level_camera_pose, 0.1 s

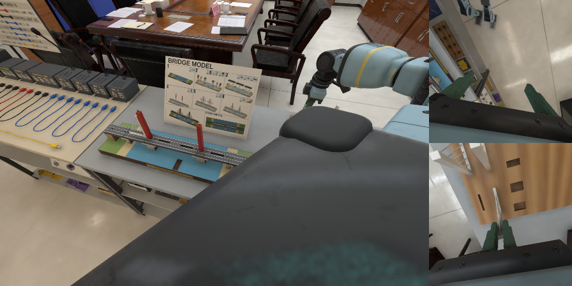R 400 473 571, 0 100 0, -34 0 -94, 11. L -420 212 -30, 0 100 0, -79 0 -62, 110. Base. Head -38 51. Camera 1393, 0 78 63, 100 0 0
R600618393500600500466500406011 L395553242500600500421500438110 B500500500 E500500

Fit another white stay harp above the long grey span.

R599614392500600500466500406000
